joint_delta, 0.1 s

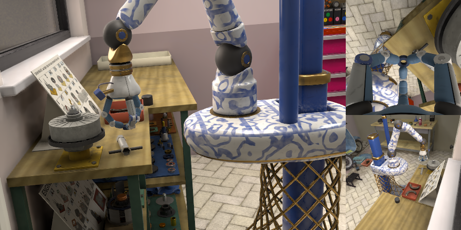R joints -36 15 -11 121 4 44 91, 395 164 898, 0 0 -100, 37 -93 0, 19, tips 0 -17 132, 15 8 132, -16 9 132. Torso joints 478. Camera 325 1209 1225, -5 -96 -28, -99 8 -7

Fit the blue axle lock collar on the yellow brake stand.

R533493496404491607423485t500516489i477488480m523487480
